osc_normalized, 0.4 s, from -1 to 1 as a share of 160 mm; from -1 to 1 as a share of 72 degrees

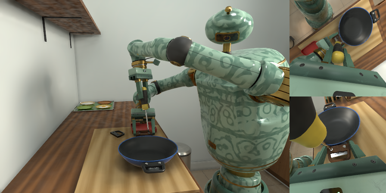R 451 -69 72, 13 81 -57, 99 -17 0, 71. L 443 -108 226, -7 27 -96, 79 61 11, 29. Base. Camera 621 698 384, -22 -96 -19, -97 22 -1

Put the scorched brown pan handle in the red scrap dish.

[0.000, 0.000, 0.000, 0.000, 0.000, 0.000, -0.12, -0.009, 0.058, 0.062, -0.057, -0.004, -0.042, 0.65, 0.000, 0.000, 0.000]
